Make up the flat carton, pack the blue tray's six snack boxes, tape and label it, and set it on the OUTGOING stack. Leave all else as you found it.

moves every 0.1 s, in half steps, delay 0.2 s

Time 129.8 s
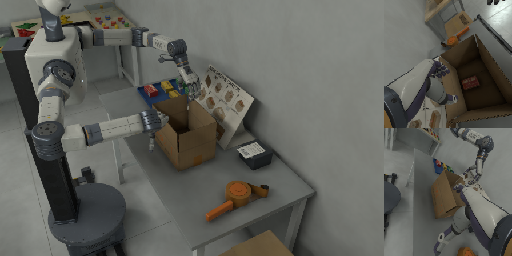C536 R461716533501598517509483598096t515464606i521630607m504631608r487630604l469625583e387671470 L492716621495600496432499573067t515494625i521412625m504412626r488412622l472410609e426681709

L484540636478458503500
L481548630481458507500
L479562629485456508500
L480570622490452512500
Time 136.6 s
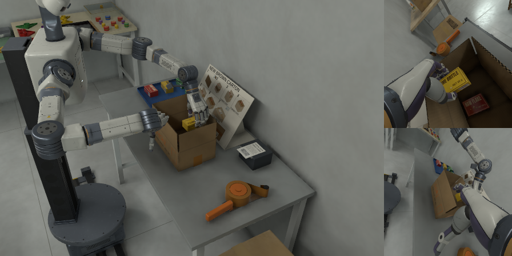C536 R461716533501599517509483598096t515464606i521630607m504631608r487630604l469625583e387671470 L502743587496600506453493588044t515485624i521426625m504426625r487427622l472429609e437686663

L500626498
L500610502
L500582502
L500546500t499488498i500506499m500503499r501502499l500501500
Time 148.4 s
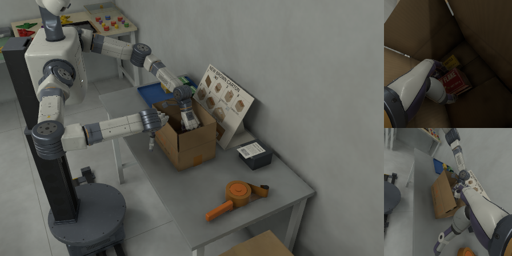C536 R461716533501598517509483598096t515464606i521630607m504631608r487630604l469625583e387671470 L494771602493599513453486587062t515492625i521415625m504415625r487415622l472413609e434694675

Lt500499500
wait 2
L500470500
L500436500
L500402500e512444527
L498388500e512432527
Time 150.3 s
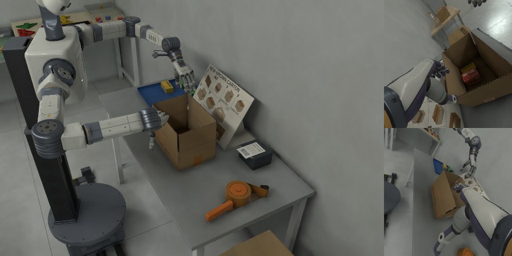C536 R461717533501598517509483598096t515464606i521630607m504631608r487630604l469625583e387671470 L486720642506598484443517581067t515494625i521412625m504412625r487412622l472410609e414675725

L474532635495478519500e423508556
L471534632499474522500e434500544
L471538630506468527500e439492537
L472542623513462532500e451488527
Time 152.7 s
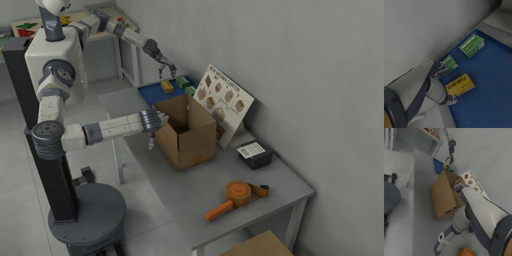C536 R461716533501598517509483598096t515464606i521630607m504631608r487630604l469625583e387671470 L462765746493600497408493463067t515494625i521412625m504412625r487412622l472410609e369676748

L500556498
L500548500
L500536498t500496500i500505500m500505500r500505500l500506500
L500522500
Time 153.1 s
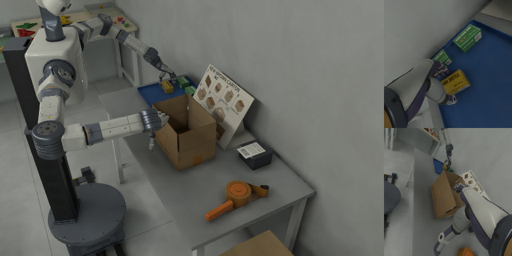C536 R461716533501598517509483598096t515464606i521630607m504631608r487630604l469625583e387671470 L462777745493600497408492463067t515494625i521412625m504412625r487412622l472410609e374681746

L500512500t500496500i500505500m500505500r500505500l500505500
Lt500496500i500505500m500505500r500505500l500505500
Lt500496500i500505500m500505500r500505500l500506500
Lt500496500i500505500m500505500r500505500l500505500
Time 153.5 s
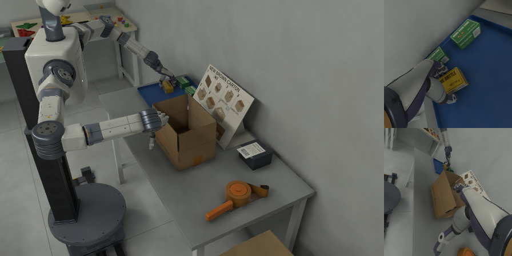C536 R461716533501598517509483598096t515464606i521630607m504631608r487630604l469625583e387671470 L461781745493600497408493463057t515490625i521418625m504418625r487418622l472417609e375683746

Lt500496500i500505500m500505500r500505500l500505500
Lt500496500i500505500m500505500r500505500l500506500
Lt500501500i500502500m500501500r500506500l500506500
Lt501492499i500503499m500501499r500504500l500502500
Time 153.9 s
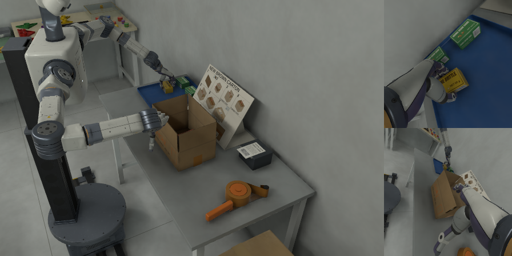C536 R461716533501598517509483598096t515464606i521630607m504631608r487630604l469625583e387671470 L461781745493600497408493463048t515487625i521424626m504424625r487425622l472426609e375683746

Lt501483497i500506499m500502499
Lt501476496i500509499m500505499r501503499
Li500510498r501504499
L500474500t500478496i500513498m500508499l500502500
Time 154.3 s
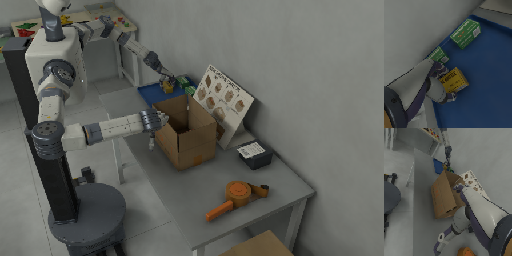C536 R461716533501598517509483598096t515464606i521630607m504631608r487630604l469625583e387671470 L461781745493600497408493463045t516484624i521424625m504424625r487426622l472427609e375683746

L500428500r500504499
L506394483499502496500t499478496
L509390448497508490500l501501500
L516400415496512486500e477470507
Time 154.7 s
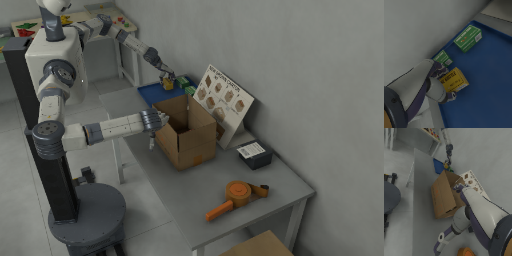C536 R461716533501598517509483598096t515464606i521630607m504631608r487630604l469625583e387671470 L462769744494600497407494463044t516484624i521425625m504425625r487426622l472428609e370678748

L521416398496514488500
L524428389497514490500
L523436385497514492500
L525438385497514492500
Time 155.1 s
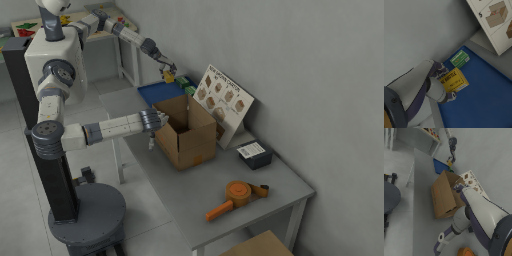C536 R461716533501598517509483598096t515464606i521630607m504631608r487630604l469625583e387671470 L466750725502600495404501472044t516484624i521425625m504425625r487426622l473428609e368674749

L527440383497516494500
L529440379495518497500e560496485
L529442379496520499500e566492482
L529444380496524499500t498477495m501506498l500501500e569492478
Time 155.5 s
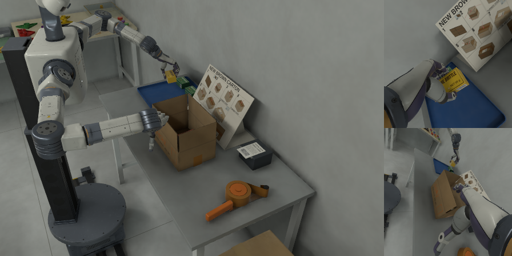C536 R461716533501599517509483598096t515464606i521630607m504631608r487630604l469625583e387671470 L472736697506599492401505484044t516484624i521425625m504425625r487426622l473428609e377674747

L529448382496526501500e573492473
L531448378496532501500e582490464
L534450378494536503500e585486457
L537452379493542505500
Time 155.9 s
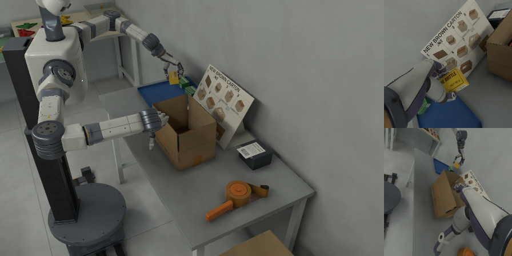C536 R461716533501599517509483598096t515464606i521630607m504631608r487630604l469625583e387671470 L477727676504599489400504501044t515484624i521425625m504425625r487426622l472428609e392672741

L537454379493546505500
L538460377493552507500
L540466377493556507500
L542470373495560505500e586496412
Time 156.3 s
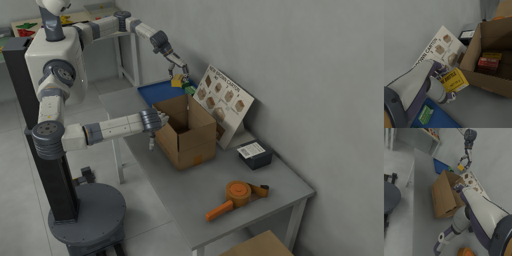C536 R461716533501599517509483598096t515464606i521630607m504631608r487630604l469625583e387671470 L484718650495599485405501533044t515485624i521425625m504425625r487426622l472428609e409670729

L542478373496556503500e582502401
L542484371500552500500e582502385
Re500502500 L539490367504546497500e573504376
L537494369507538493500e562496370
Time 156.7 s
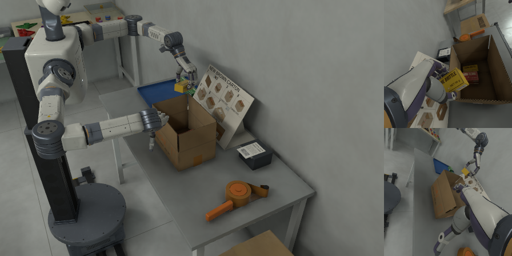C536 R461717533501599517509483598096t515464606i521630607m504631608r487630604l469625583e387672470 L492713624486598486426499567044t515485624i521425625m504425625r487426622l472428609e427670708

L533502370509532491500
L530522374514530486500
L527546383522528483500
L520574414522522483500
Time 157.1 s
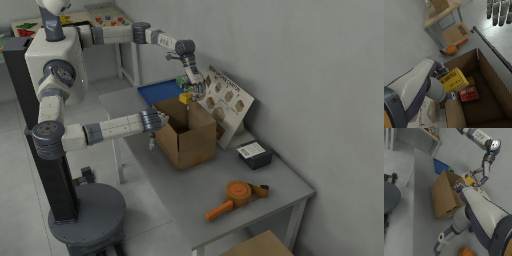C536 R461717533501599517509483598096t515464606i521630607m504631608r487630604l469625583e387671470 L499714597489599496445497584044t515485624i521425625m504425625r487426622l472428609e438670680

L510598460e500538443
L505612495e495550482
L501614508
L501616506
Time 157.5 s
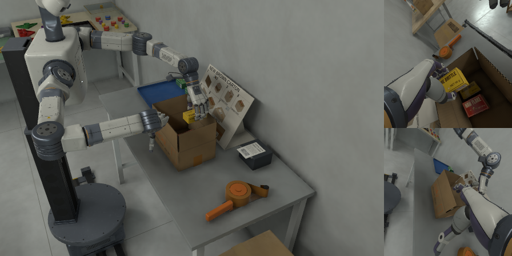C536 R461717533501598517509483598096t515464606i521630607m504631608r487630604l469625583e387671470 L502735586496600506453493588044t515484624i521425625m504425625r487426622l472427609e439677664

L500614500
L500612498
L500604500
L500586502
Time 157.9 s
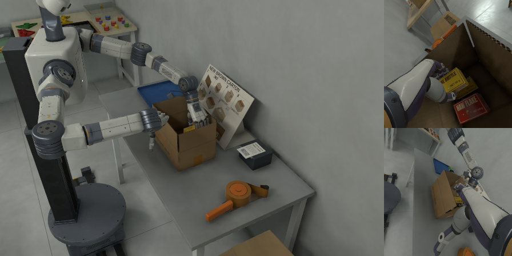C536 R461716533501598517509483598096t515464606i521630607m504631608r487630604l469625583e387671470 L502755586496600506453493588044t515484624i521425625m504425625r487426622l472427609e436690660

L500566502
L500542500t499488498i500506499m500503499r501502500
L500518500t499500500i500501500m500501500r500501500l500500501
Lt500502500i500498500m500498500r500498500l500498500
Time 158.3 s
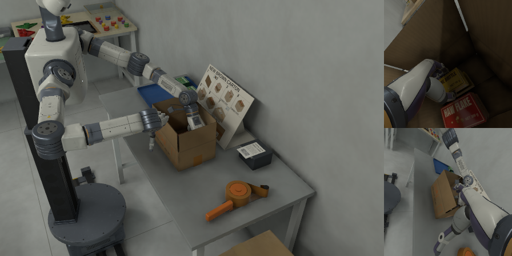C536 R461716533501599517509483598096t515464606i521630607m504631608r487630604l469625583e387671470 L502770587496600506453493588045t515485624i521425625m504425625r487426622l472427609e432698653

Lt500503500i500495500m500496500r500495500l500495500
Lt500504500i500493500m500493500r500492500l500490499
L500500500t500503500r500493500
Ll500494500
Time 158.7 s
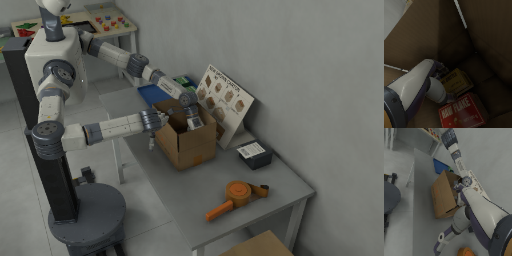C536 R461716533501598517509483598096t515464606i521630607m504631608r487630604l469625583e387671470 L502770587496600506453493588053t515488624i521420625m504421625r487421622l472422609e432698653

Lt500501500l500497500
hold
hold
L500470502t500499500e511478519
L500436500
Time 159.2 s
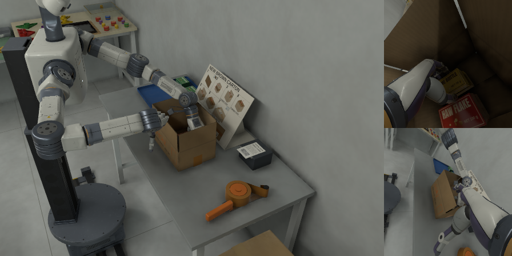C536 R461716533501598517509483598096t515464606i521630607m504631608r487630604l469625583e387671470 L502770587496600506453493588057t515490624i521418625m504418625r487417622l472415609e432698653

L500402502
L498388500
L500376500e519432534
L500376500e516426526
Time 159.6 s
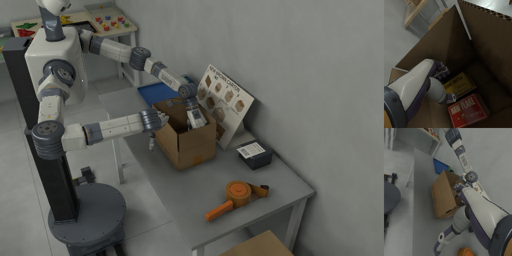C536 R461716533501598517509483598096t515464606i521630607m504631608r487630604l469625583e387671470 L502753587497600506453493588057t515489624i521418625m504418625r487417622l472415609e436689661

L500374500
L499382508500500500500t500506500i500494500m500494500r500494500l500494500
L492398544494500499500t500508500i500492500m500491500r500492500l501494500
L485426587488498498500
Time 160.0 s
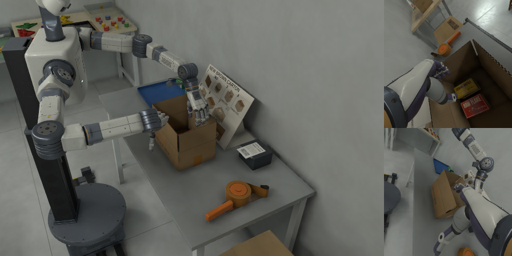C536 R461717533501598517509483598096t515464606i521630607m504631608r487630604l469625583e387671470 L502727587497600506453493588059t515490625i521416626m504416625r487416622l472413609e439674666

L480458622486494500500l500497499e474494641
L476484639486488504500m500499500e461506643
L472502642487482510500e449512635
L472510638488474514500e443514622
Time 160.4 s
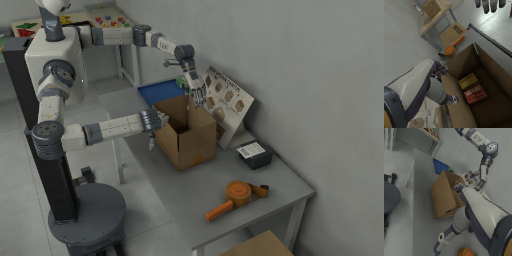C536 R461716533501598517509483598096t515464606i521630607m504631608r487630604l469625583e387671470 L498717612497600496448502585073t515497625i521410625m504409625r487409622l473407608e434672692

L472512636489468520500e435512611
L472516638489460524500e434508599
L474514639490452528500e430502589
L474518639491444532500e429502579
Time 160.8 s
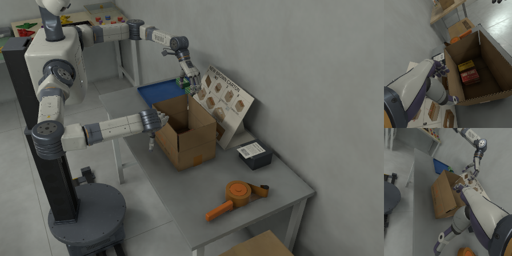C536 R461716533501598517509483598096t515464606i521630607m504631608r487630604l469625583e387671470 L492719636488598487431501572073t515497624i521410625m504409625r487409622l472407608e422674716

L478522637493438535500e437496564
L482530636496434539500e441492553
L492536635502432538500e453488539
L500546634507432535500
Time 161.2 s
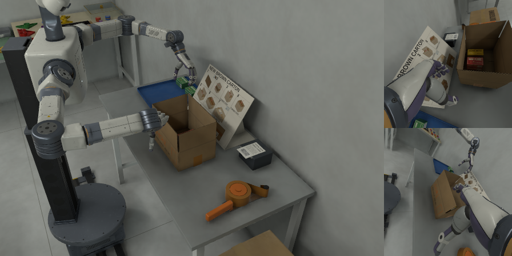C536 R461716533501598517509483598096t515464606i521630607m504631608r487630604l469625583e387671470 L487723665473592473409484537073t515497624i521410625m504409625r487409622l472407608e408674730

L511554628513438530500
L518564625518444524500
L529570615522454515500
L534576606527462508500e522508483
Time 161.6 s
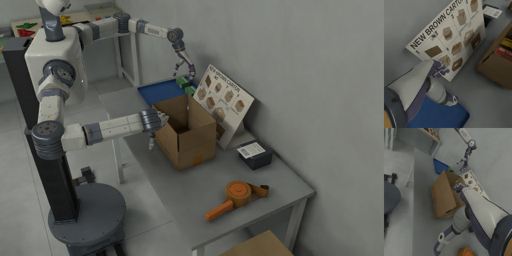C536 R461716533501598517509483598096t515464606i521630607m504631608r487630604l469625583e387671470 L488734691467588465408463492073t515497624i521410625m504409625r487409622l472407608e404673734

L539580601531470502500
L545582598532474495500
L547584596533478491500
L543580589533482489500
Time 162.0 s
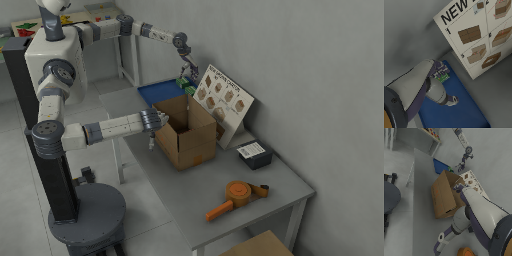C536 R461716533501599517509483598096t515464606i521630607m504631608r487630604l469625583e387671470 L496750713472593475414464463073t515497624i521410625m504409625r487409622l472407608e409677729

L529552556523490491500
hold
L504502499
hold
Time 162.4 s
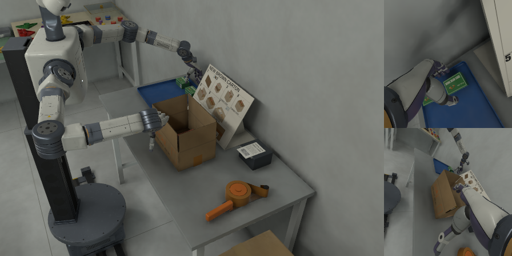C536 R461717533501599517509483598096t515464606i521630607m504631608r487630604l469625583e387671470 L502761726479597487416475451073t515497624i521410625m504409625r487409622l472407608e413682724

hold
hold
hold
L502500500
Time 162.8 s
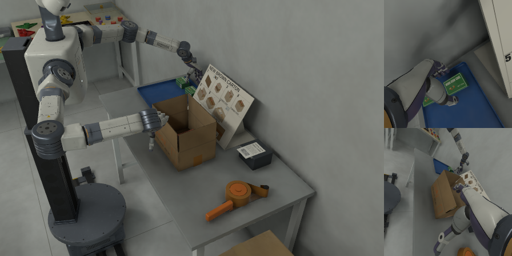C536 R461716533501598517509483598096t515464606i521630607m504631608r487630604l469625583e387671470 L503761726479597488416476451073t515497624i521410625m504409625r487409622l472407608e413682724

hold
hold
hold
L498530502
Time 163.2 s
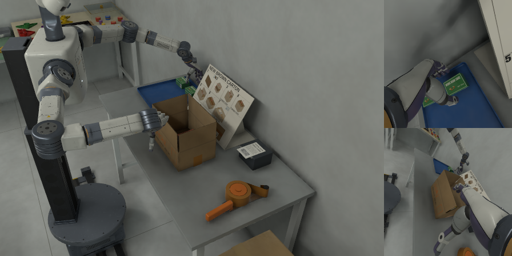C536 R461716533501598517509483598096t515464606i521630607m504631608r487630604l469625583e387671470 L503761726479597488416476451073t515497624i521410625m504409625r487409622l472407608e413682724

L495556505
L495568505e510530482
L497560505
L499552504
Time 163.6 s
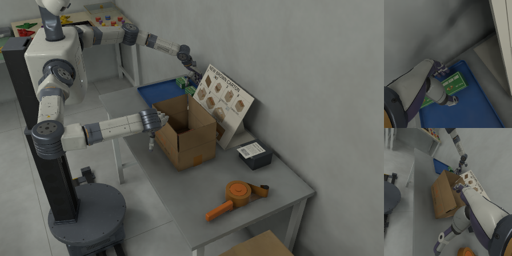C536 R461716533501598517509483598096t515464606i521630607m504631608r487630604l469625583e387671470 L502770726479597488416476452073t515497624i521410625m504409625r487409622l472407608e414686722

L500542500t500495500i500505500m500505500r500504500l500505501
L500530500
L500518500i500505500m500505500r500504500l500506501
Lt500496500i500505500m500505500r500504500l500506500
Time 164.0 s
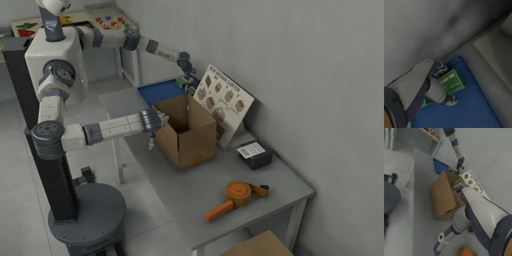C536 R461716533501598517509483598096t515464606i521630607m504631608r487630604l469625583e387671470 L502779727479597488416476452066t515494625i521413625m504413625r487412622l473411609e416692718

L500502500t500496500i500505500m500505500r500504500l500506500
Lt500496500i500505500m500505500r500505500l500505500
Lt500496500i500505500m500505500r500505500l500505500
Lt500499500i500501500m499500500r500507500l500503500
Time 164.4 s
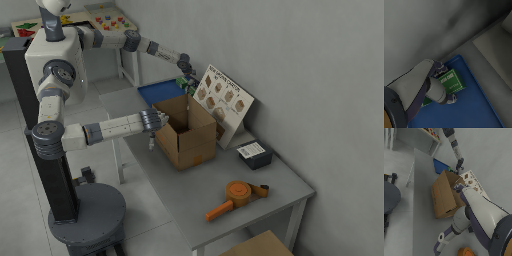C536 R461716533501598517509483598096t515464606i521630607m504631608r487630604l469625583e387671470 L502780727479597488416476451057t515490624i521418625m504418625r487417622l473418609e416692718

Lt500491500i500504500m500501500
Lt501482498i500507499m500503499r500502499
L498498500t501476497i499511499m500506499r500503499
Lt500478497
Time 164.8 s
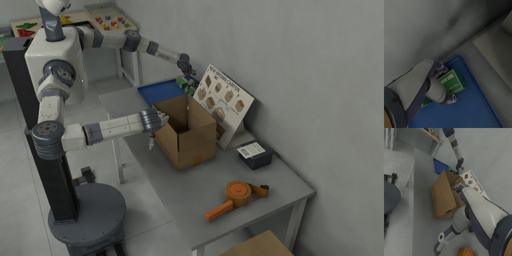C536 R461716533501598517509483598096t515464606i521630607m504631608r487630604l469625583e387671470 L502780727479597488416476452055t516489625i521420626m504419625r487420622l473421609e416692718

L500498502t500478496i500514498m500508498l500503500
hold
Li500514498m501508499
hold
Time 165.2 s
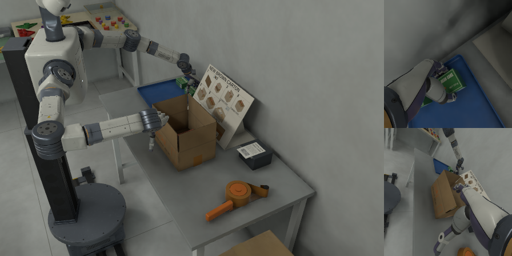C536 R461716533501598517509483598096t515464606i521630607m504631608r487630604l469625583e387671470 L502780727479597488416476451053t516487624i521420625m504420625r487420622l473423609e416692718

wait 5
L500450500
L499402496498502500500
L495378479495510505500t499478496r501503500e480430541
L485390452489520510500e484440531
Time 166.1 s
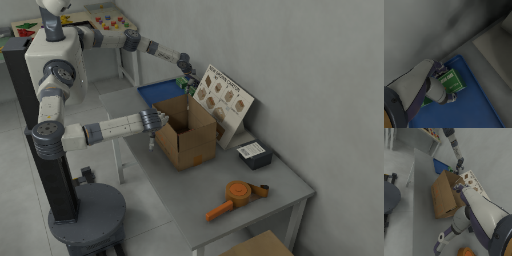C536 R461717533501598517509483598096t515464606i521630607m504631608r487630604l469625583e387671470 L502774727479597488416476452053t516487624i521420625m504420625r487420622l473423609e414687722

L479402428487522510500e484450527
L475414413485518508500e487460522
L472424405485512506500
L469426397484508502500
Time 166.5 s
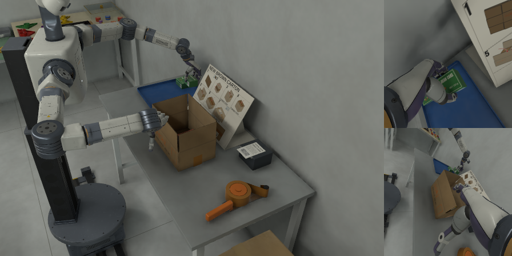C536 R461717533501598517509483598096t515464606i521630607m504631608r487630604l469625583e387671470 L498752716473595484412469464053t516487624i521420625m504420625r488420622l473423609e410676728

L466432396484500498500
L466436396485492494500
L468442392487484492500e489478510
L473446389488480490500e498476502
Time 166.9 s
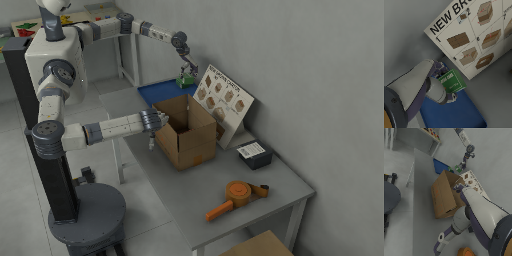C536 R461716533501598517509483598096t515464606i521630607m504631608r487630604l469625583e387671470 L492737696472593475411466470053t516487624i521420625m504420625r488420622l473423609e406671732

L479452384492480489500e518476487
L484458381499484492500
L488462378503488495500
L490462376506492497500
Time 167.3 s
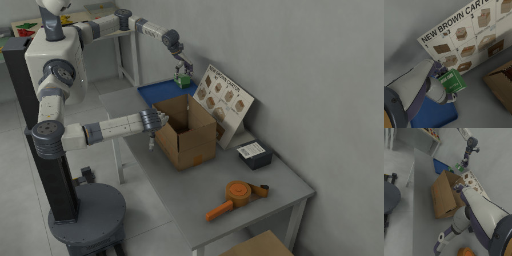C536 R461716533501599517509483598096t515464606i521630607m504631608r487630604l469625583e387671470 L487726669485593467414471459053t516487624i521420625m504420625r488420622l473423609e409666730

L492464376508494501500t498478496e568472425
L494468376510498502500e570470413
L495474371513502504500e572472396
L495482373515504506500e566478387
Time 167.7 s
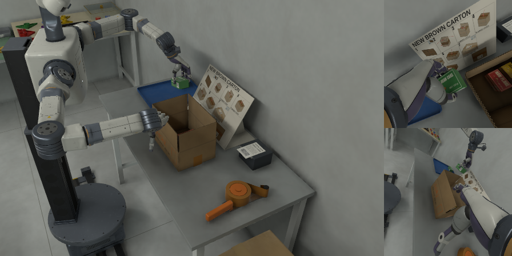C536 R461717533501599517509483598096t515464606i521630607m504631608r487630604l469625583e387672470 L485720647487595471415474454053t515488624i521420625m504420625r488420622l473423609e423662715

L494506380520508509500e559488378
L496532391524510511500e550500373
L498576432517508508500e532530412
L500608474e515554461
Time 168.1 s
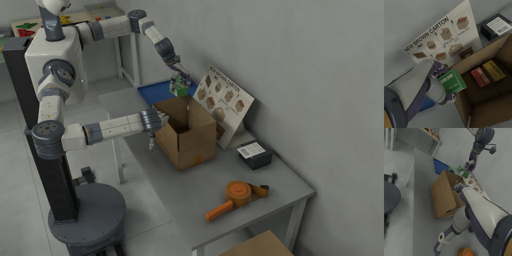C536 R461717533501599517509483598096t515464606i521630607m504631608r487630604l469625583e387671470 L484718622481597483415475454053t515488624i521420625m504420625r488420622l473423609e435659690

L500628502e506568485
L499628508t500477497m500507499l501501500e502568488
L501630504e498568488
L500628498
